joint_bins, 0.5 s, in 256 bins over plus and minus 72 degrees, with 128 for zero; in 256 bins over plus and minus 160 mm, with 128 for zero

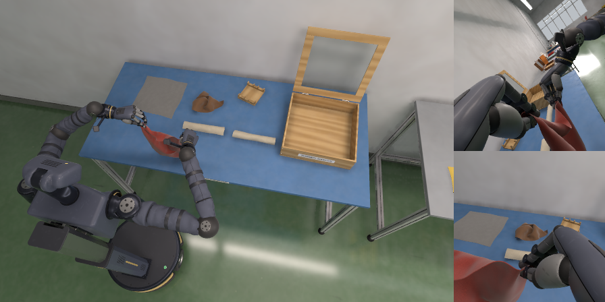R joints 95 96 -81 128 83 -46 57, 475 -320 1126, 25 50 -83, 96 -20 18, 0, tips 14 40 125, 22 49 125, 4 48 126, -12 47 122, -28 49 109. L joints 78 17 -54 102 87 -50 -1, 460 -148 1224, 6 -60 -80, -13 79 -61, 0, tips 12 -41 124, 22 -49 125, 3 -50 126, -13 -47 121, -28 -49 109. Torso joints 699. Base. Camera -179 -724 2341, 45 12 -88, 20 -98 -4

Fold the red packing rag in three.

135 138 143 127 143 101 95 0 128 128 128 128 128 128 128 128 128 128 128 128 128 128 128 127 127 121 144 104 129 155 0 128 128 128 128 128 128 128 128 128 128 128 128 128 128 128 128 128 128 128
